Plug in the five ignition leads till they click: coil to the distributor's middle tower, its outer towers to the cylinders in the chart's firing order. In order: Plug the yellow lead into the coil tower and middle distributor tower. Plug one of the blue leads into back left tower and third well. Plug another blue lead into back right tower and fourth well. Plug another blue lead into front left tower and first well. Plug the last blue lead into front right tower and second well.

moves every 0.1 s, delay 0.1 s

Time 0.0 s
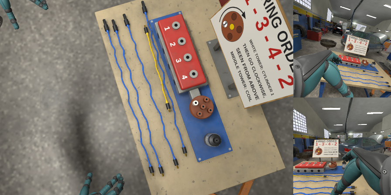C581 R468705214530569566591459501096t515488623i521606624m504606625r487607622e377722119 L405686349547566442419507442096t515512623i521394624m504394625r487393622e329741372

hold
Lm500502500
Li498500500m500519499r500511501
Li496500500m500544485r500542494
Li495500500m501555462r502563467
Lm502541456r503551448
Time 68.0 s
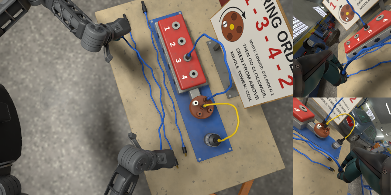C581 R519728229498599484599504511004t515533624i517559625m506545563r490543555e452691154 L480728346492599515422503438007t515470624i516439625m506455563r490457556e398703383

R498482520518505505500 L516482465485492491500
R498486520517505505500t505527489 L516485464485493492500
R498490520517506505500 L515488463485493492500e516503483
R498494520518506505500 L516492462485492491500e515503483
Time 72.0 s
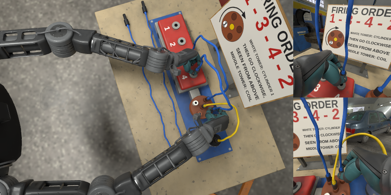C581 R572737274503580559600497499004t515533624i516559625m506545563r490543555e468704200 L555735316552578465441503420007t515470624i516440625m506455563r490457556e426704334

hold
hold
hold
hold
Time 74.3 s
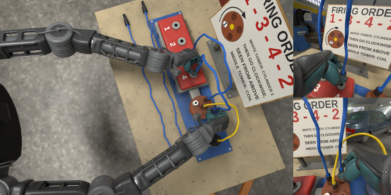C581 R572737274503580559600497499004t515533624i516559625m506545563r490543555e468704200 L555735316552578465441503420007t515469624i515439625m506455563r490457556e426704334

R499506500 L499505500e500498503
R499506500 L498505500e500497505
R500503500t504525490 L499502501e499497504
hold
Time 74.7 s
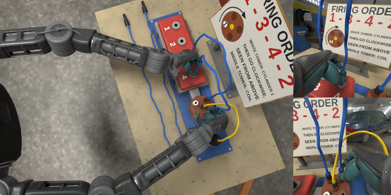C581 R572739274503580559600497499004t515533624i516559625m506545563r490543555e467704200 L555737316552578465441503420007t515469624i515439625m506455563r490457556e426703335

hold
hold
hold
hold
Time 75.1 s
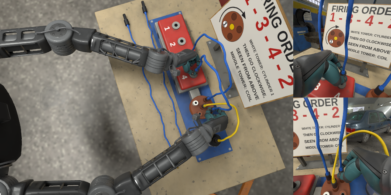C581 R572739274503580559600497499004t516533624i516559625m506545563r490543555e467705200 L555737316552578465441503420007t515469624i515439625m506455563r490457556e426703335

R500500500
hold
hold
hold
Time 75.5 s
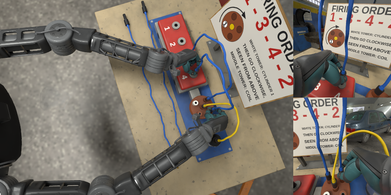C581 R572739274503580559600497499004t516533624i516559625m506545563r490543555e467705200 L555737317552578465441503420007t515469624i515439625m506455563r490457556e426703335

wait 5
R500500500
hold
R500501500 L500501500
R501503499 L500503500
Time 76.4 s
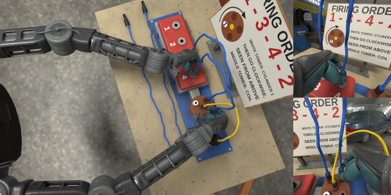C581 R572739274503580559600497499004t516533624i516559625m506545563r490543555e467705200 L555737316552578465441503420007t515469624i515439625m506455563r490457556e426703335

R501504499 L500504500
R500504500 L500504500e500496501
R500503501 L500503500
R500503500 L500502501500499500500
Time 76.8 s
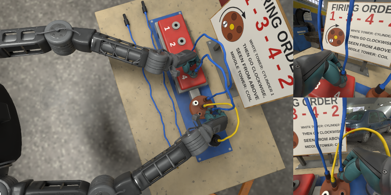C581 R572741274503580559600497499004t516533624i516559625m506545563r490543555e467705200 L555738317552578465441503420007t515469624i515439625m506455563r490457556e426702335

R500503500
L499502500
hold
L500501500
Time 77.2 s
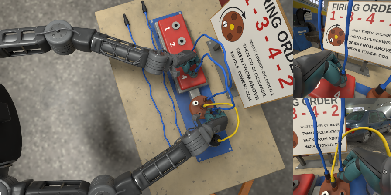C581 R572741274503580560600497499004t516533624i516559625m506545563r490543555e467706200 L555739317553578465441503419007t516469624i515439625m506455563r490457556e426703335

R499502500
hold
hold
Rt501525490
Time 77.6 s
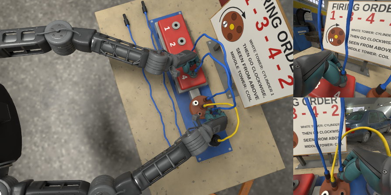C581 R572741274503580560600497499004t516533624i516559625m506545563r490543555e467706200 L555739316553578465441503419007t516469624i515439625m506455563r490457556e426703335

hold
hold
Lt502473489
Rt502527488i506472486 L499502500t502471488i505527488
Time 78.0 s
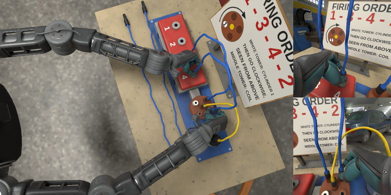C581 R572741274503580560600497499004t516533624i516559625m506545563r490543555e467706200 L555739316553578465441503419007t515469624i515439625m506455563r490457556e426703335

R499503500 L499505500
L500508500t503470488i505528487
R499504500 L500509500
L499511500
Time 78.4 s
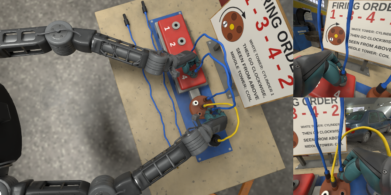C581 R572741274503580560600496499004t516533623i516559625m506545563r490543555e467706200 L555741316553577465441503419007t515469624i517439625m506455563r490457556e426704335

R498505500500500500500 L499512500
R497506500 L499511500
R497508499 L497512500
R496511499 L495514500
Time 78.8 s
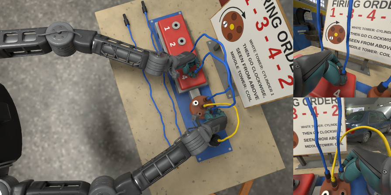C581 R572742274504580560600496499004t515533623i516559625m506545563r490543555e467706199 L555743316553577465441504419006t517469624i517439625m506455563r490457556e426705335

R495512499 L494516500
R494513498 L494518499
R493515498 L494517499
R492517498 L493517499
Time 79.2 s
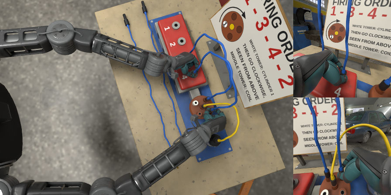C581 R572743274504579561600495499004t516534623i516559625m506545563r490543555e467707197 L555746316553577465441504419006t517469624i518439626m506455563r490457556e425707337

R491520498 L492517499
R491520497 L491518499
R491517497 Lt501472489i503530486
R492515498t502527489 L492515499
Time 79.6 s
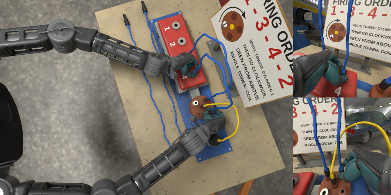C581 R572744274505579561600495499003t517535623i516560625m506545563r490543555e467708196 L555746317554576465441504419006t518468624i518439626m506455563r490457556e425708338

R495510499 L495509499
R497504499 L497504499
R499500500 L500499500
R501497500 L501496500
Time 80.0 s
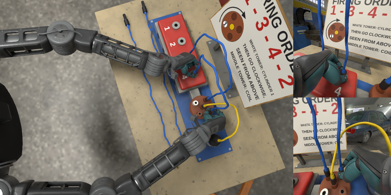C581 R572744274504580560600496499003t516534623i516560625m506545563r490543555e467707199 L555746316553577465441504419006t517469624i517439626m506455563r490457556e426707335

hold
hold
R500499500 L500499500
R500500500 Lt503471488
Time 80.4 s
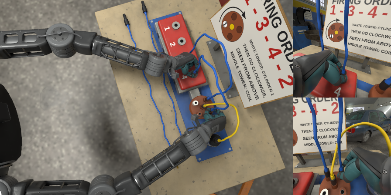C581 R572744274503580560600496499004t515534624i516560625m506545563r490543555e467707200 L555746316552578465441503419006t516469624i517439626m506455563r490457556e426706334

hold
Rt504528488
hold
hold
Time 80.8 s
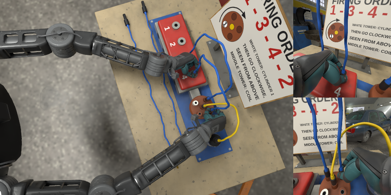C581 R572744274503580560600496499004t516534624i516560625m506545563r490543555e467707200 L555746316552578465441503419007t516469624i517438626m506455563r490457556e426706334

hold
Rt502516494i503483494 Lt502484495i502517494
Rt500502500i500498500 Lt500498500i500502500
Rt500498500i500502500 Lt500502500i500498500
Rt500496500i500503500 Lt500504500i500496500
Rt500493500i500506500m500500502r500499502 Lt500507499i500492499m500501502r500501502
Rt500493500i500507500m500498504r500498506 Lt500507500i499492499m500501506r500502506
Rt500496501i500504500m500499507r500498507 L500501500t500504500i499495499m500500507r500503507
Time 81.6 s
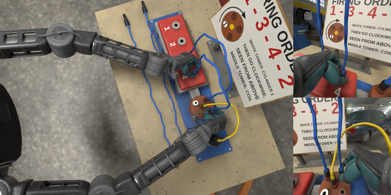C581 R572744274503580560600496499012t515528624i515566626m506545564r490543557e467707200 L555745316553578465441503419016t516475624i517432626m506456564r490457557e426706334

Rm500500505r500498506 Li499499500m500500506r500502506
Rm500500503r500499505 L500501500t499500500m500500506r500501504
Rt500499500m500500502 Lr500500503
R500495497m500500502 L498497501
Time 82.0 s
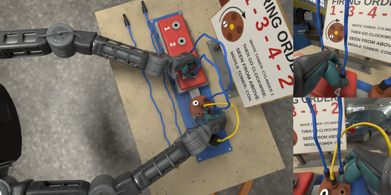C581 R572744274503580560600496499015t515526625i516569626m506544570r490540565e467707200 L555746316552578465441503419020t515477624i516429625m506456572r490460565e426706334

R500484491m500500502 L495491503
R498474486m500500502 L493485506m500500501
R494471484m500500502 L492483507e496491522
R487474485m500500502 L492484505
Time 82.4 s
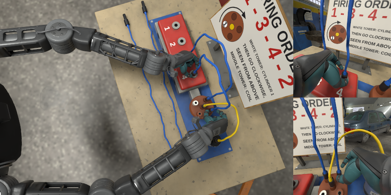C581 R572736270504580560600496499016t515525624i516569626m506543572r490540566e467703193 L553741318553578465441503419020t515477624i516429625m506456574r490460566e425704341

R481478488m500500502 L492486505
R480483491 L494490504
R484488494 L496492503
R490494497 L498495502
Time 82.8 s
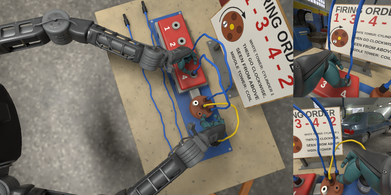C581 R564728265504580559600496499016t515525624i516568626m506543574r490540566e465701181 L550736320553578465441503419019t515477624i516429625m506456574r490460566e423702346

R496497499
hold
R500500500
hold
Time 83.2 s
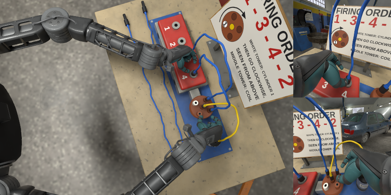C581 R562727265503580560600496499016t515525624i516568626m506543574r490540566e465701180 L550735320553578465441503419019t515477624i516429625m506456574r490460566e423702347

R495499499499500500500 L494499498501501501500
R484495495496499499500 L482496494503502503500
R472492491491498499500 L469493490506502504500
R462491487487498499500 L458491487509503506500e489490527
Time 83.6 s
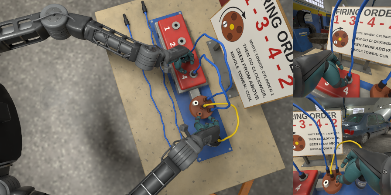C581 R556725262504584554600495501016t515525624i516568626m506543574r490540566e463699175 L543733318549581468440505420019t515477624i516429625m506456574r490460566e421701353

R462492486485498498500 L453492490511504508500e488485527
R470497485483497498500 L455494500513505510500
R480503486482497498500 L461499512514505512500
R490507486482497498500 L471503523514506512500
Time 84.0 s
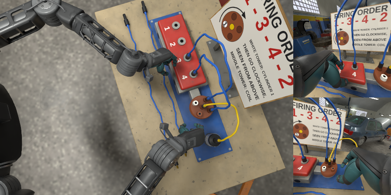C581 R543725255506595530599492506016t515525624i516568626m506543574r490540566e460695167 L522732319535592482433511427019t515477624i516429625m506456574r490460566e416696363

R496511487483496498500 L478506529515506512500
R499512488483496499500e501493503 L481507532515505512500
R499512488482497498500 L481508532515505512500
R499512487482497498500 L481508532515506512500
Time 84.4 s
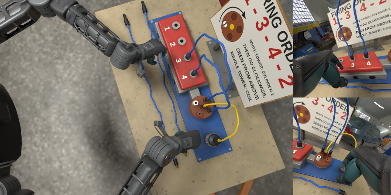C581 R542730248508599506599491513016t515525624i516568626m506543574r490540566e460693168 L513735333518598501425514435019t515477624i516429625m506456574r490460566e412692369

R498514487482497498500 L481509532515506512500
R498513487482497498500 L481507532514505511500
R498513487482497497500 L481508532514505511500e490492511
R498513487483497497500 L482509533515505512500
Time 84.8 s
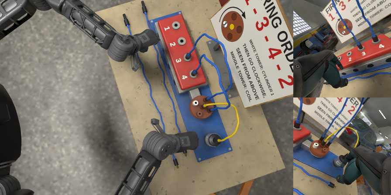C581 R542735242512598484598491519016t515525624i516568626m506543574r490540566e461692169 L505738346504598518419514443019t515477624i516429625m506456574r490460566e407690374

R498513487483497498500 L482509532515506512500
R499513487482497498500 L481509531514506511500
R499513487482497498500 L481509532515505511500
R498514487482497498500 L481509532515505511500
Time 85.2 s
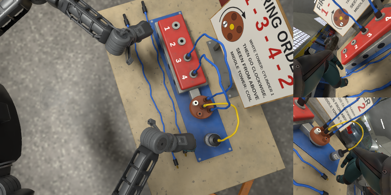C581 R541740236516590460597494525016t515525624i516568626m506543574r490540566e462692171 L497741360490591539412511453019t515477624i516429625m506456574r490460566e403689378

R498514486482497497500 L480510531515505511500e491495508
R497516486483497497500 L480512531514506511500e491495508
R495521485483498498500 L480516530514505511500
R493527482483498498500 L480523528514505511500
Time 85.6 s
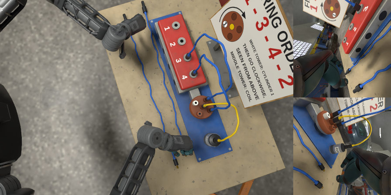C581 R540748228522575437595498530016t515525624i516568626m506543574r490540566e462693172 L487747375479577561407505463019t515477624i516429625m506456574r490460566e399688382

R492530482485497498500 L481527522512505509500
R491529484489498498500 L484528516509504507500
R492524488492499499500 L488524511507502505500
R495517492495499500500 L493518507505501504500
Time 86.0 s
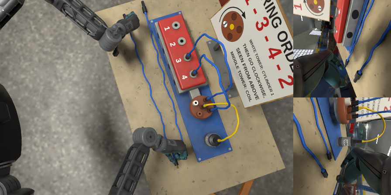C581 R537758222525564428594500533016t515525624i516568626m506543574r490540566e462697172 L481757382476567570405500467019t515477624i516429625m506456574r490460566e396691384

R498510495497500500500 L496511504503501502500
hold
hold
R500500500
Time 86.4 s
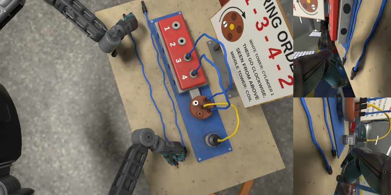C581 R537760220525562426594501533016t515525624i516568626m506543574r490540566e462698172 L480759383475564572405499468019t515477624i516429625m506456574r490460566e396693384

L500500500
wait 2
R499508500500500499500 L501508500e504501497
R499516500500500498500 L502517499501499499500e508505494
R499521500 L502522499
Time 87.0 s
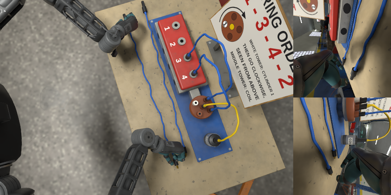C581 R536764220526562426594500533016t515525624i516568626m506543574r490540566e462699172 L480763383475564573405500468019t515477624i516429625m506456574r490460566e398693383

R499520500500500499500 L501521499500500499500
R499516500 L500516500
R500512500 L500511500
R501507500 L500506500
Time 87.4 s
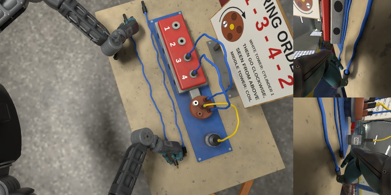C581 R536770220527562426594499533016t515525624i516568626m506543574r490540566e462702174 L480769383475564573405501467019t515477624i516429625m506456574r490460566e399697382

R500504500 L500504500
hold
L500501500
hold
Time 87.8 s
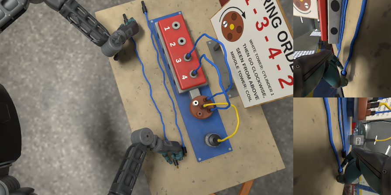C581 R536771220527562426594499533016t515525624i516568626m506543574r490540566e462703174 L480771383476564573405501468019t515477624i516429625m506456574r490460566e399698382

hold
Rt500505500i500495500 Lt500496500i499504500
hold
Rt500505500i500495500 Lt500496500i500505500
Rt500505500i500494500 Lt500497500i500505500
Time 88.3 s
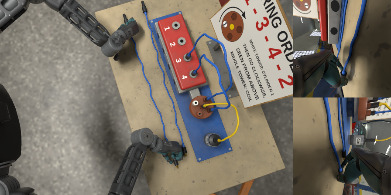C581 R536771220527562426594499533009t515530624i516564626m506543574r490540566e462703174 L480771383476564573405501468014t515474624i515433625m507456574r490460566e399698382

Rt500504500i500494500 Lt500497500i500505500
Rt500505500i500494500 Lt500497500i500505500
Rt501510497i502490496m500500499 Lt500497500i501505500
Rt502520492i504480491m500500497r500500497 Lt500496499i501506498
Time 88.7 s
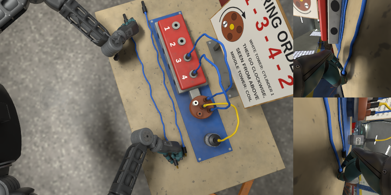C581 R536771220527562426594499533006t515531625i515561627m506543574r490540566e462703174 L480771383476564573405501468010t515472624i515437626m507456574r490460566e399698382

Rt503528488i505473487 Lt501485495i502515494m500500497r500500498
Rm500500497r500500497 Lt503475491i504524490r500500497
Rm500500497r500500497 Lt503473489i505525489m500500497
Rt503527489m500500497 Lt503473490m500500497r500500497
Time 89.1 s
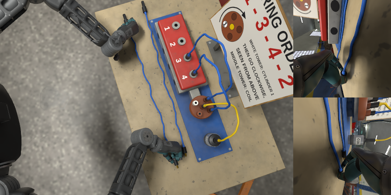C581 R536771220527562426594499533004t515533624i517559625m506543571r490540562e462703174 L480771383476564573405501468007t515470624i516440625m507456572r490460564e399698382

Rm500500497r500500497 Li505525489m500500497r500500497
Lm500500497
Rt504527489m500500497r500501497 Lm500500497r500500497
hold
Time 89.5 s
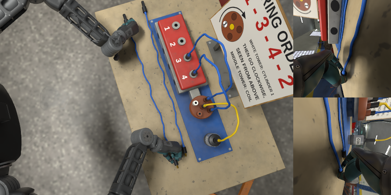C581 R536771220527562426594499533004t515533624i517559625m507544566r490541557e462703174 L480771383476564573405501468007t515470624i516440625m507456567r490459559e399698382

Rm500500497r500501498 Lm500500497r500499497
hold
Rm500501498r500501499 Lm500500497r500499498
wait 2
R500489500503502499500 L500489500497499498500m500499499r500498499
R500477500508505497500 L500477500494497495500
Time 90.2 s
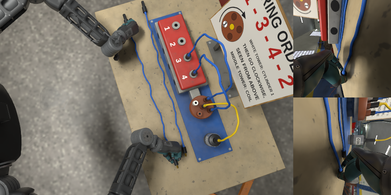C581 R536770220526563427595498532004t515533624i517559625m507545564r490542556e462702173 L480770383476565572406501467007t515470624i516440625m507456563r490458556e399697383

R500466504512508496500 L501465498490495493500
R498461507514510497500e500493496 L501460496487494492500e486482511
R495459511514511497500e500487498 L502457493485493492500
R493460515514512497500e502484502 L502458491485492492500
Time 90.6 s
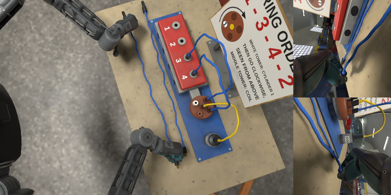C581 R535757222521573435597489520004t515533624i517559625m507545564r490542556e461698170 L481756381479577560408505460008t515470624i516440625m507455563r490456555e393690387

R493461517514512497500e501487505 L502459489485492493500
R493464517514513497500e502492505 L502462488485492493500
R491465519515513497500e503491508 L502464487485492493500
R491468520515512498500 L502468486485491492500
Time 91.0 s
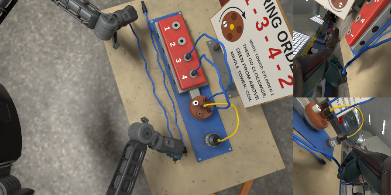C581 R531740231514586451598482496004t515533624i517559625m507545564r490542556e462693173 L482738374483592536415505447008t515470624i516440625m507455563r490456555e389685389

R490473522514512497500 L502473485485492492500
R489476524514512497500 L502476483485492492500
R487479526514512497500 L503478483486492492500
R487480526515512497500e504492514 L503480482486492492500
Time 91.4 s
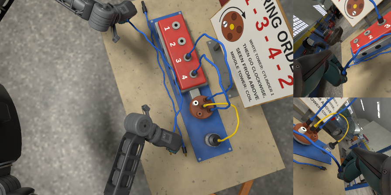C581 R527730240511593466596481478004t515533624i517559625m507545564r490542556e464691178 L483729368490598516422503438008t515470624i516440625m507455563r490456555e388684389

R487482525515512497500e503488513 L503482481485493492500
R487483526514511497500e502483513 L502485481485493491500
R487486527514511496500e502485514 L502488481485492491500
R486489527515512496500t505527488m500501499r500501499e502487515 L502492481485492492500
